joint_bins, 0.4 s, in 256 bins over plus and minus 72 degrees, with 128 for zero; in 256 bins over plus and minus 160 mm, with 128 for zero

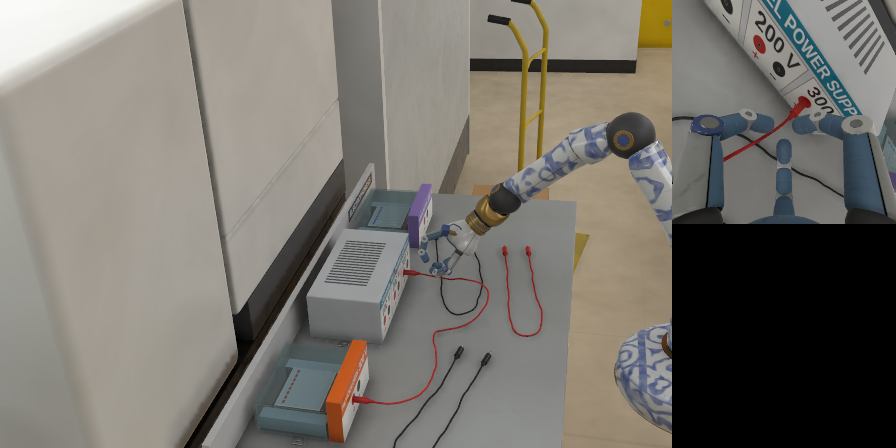R joints 33 32 16 102 64 20 -14, 669 -123 69, 69 19 -70, 37 -92 12, 23, tips 0 -20 133, 16 9 132, -17 10 132. Torso joints 509. Base. Camera 326 1571 1109, 28 -84 -47, -96 -28 -7

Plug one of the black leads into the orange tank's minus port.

59 116 70 139 80 120 223 43 128 129 127 128 128 128 129 128 128 128 128 128 128
